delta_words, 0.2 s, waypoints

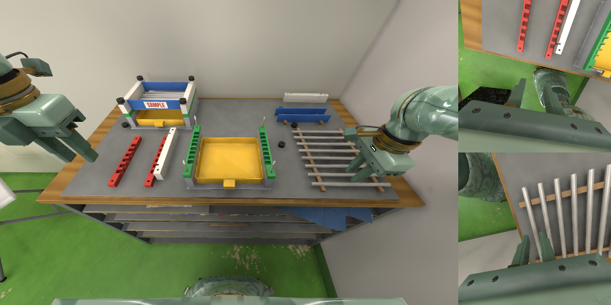R 353 368 231, 0 100 0, 1 0 100, 21. L -300 238 192, 0 100 1, 100 0 0, 36. Base. Head 0 50. Camera 457, 0 77 64, 100 0 0

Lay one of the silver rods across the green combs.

R down 42 L right 0 B500500500
